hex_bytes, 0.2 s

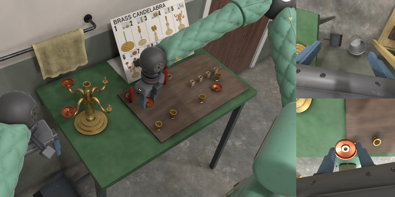R 59 856 771, -1 100 1, 65 0 76, 47. L -246 719 414, 0 100 0, -79 0 -62, 110. Base. Camera 1019, 5 74 68, 100 -7 0

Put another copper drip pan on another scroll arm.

8E162371380080080097F800800800800800800000800800800
